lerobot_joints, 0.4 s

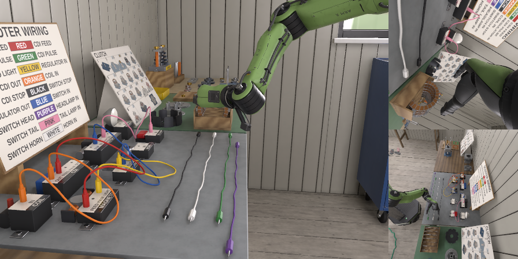R joints -43 75 98 -105 49, 155 -689 133, -79 -60 -13, 61 -79 0, 60, tips 16 -6 124, 15 93 125, 7 44 75, -10 40 66. Torso joints 728. Base. Camera 1025 27 358, -71 -64 -28, -67 74 0
{"j1.pos": -42.9, "j2.pos": 75.1, "j3.pos": 97.6, "j4.pos": -104.5, "j5.pos": 49.3, "grip.pos": 62, "thumb_x.pos": 15.5, "thumb_y.pos": -6.3, "thumb_z.pos": 124.3, "index_x.pos": 15.2, "index_y.pos": 93.2, "index_z.pos": 125.4, "middle_x.pos": 6.5, "middle_y.pos": 43.8, "middle_z.pos": 74.6, "ring_x.pos": -9.8, "ring_y.pos": 40.0, "ring_z.pos": 66.2, "t1.pos": 727.9, "forward.pos": 0.0, "left.pos": 0.0, "turn_left.pos": 0.0}

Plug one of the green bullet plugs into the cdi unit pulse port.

{"j1.pos": -52.9, "j2.pos": 74.8, "j3.pos": 105.8, "j4.pos": -100.4, "j5.pos": 63.4, "grip.pos": 32, "thumb_x.pos": 15.5, "thumb_y.pos": 13.8, "thumb_z.pos": 124.5, "index_x.pos": 15.2, "index_y.pos": 73.0, "index_z.pos": 125.3, "middle_x.pos": 6.5, "middle_y.pos": 43.9, "middle_z.pos": 74.7, "ring_x.pos": -9.8, "ring_y.pos": 40.8, "ring_z.pos": 65.8, "t1.pos": 727.9, "forward.pos": -0.1, "left.pos": 0.0, "turn_left.pos": 0.0}
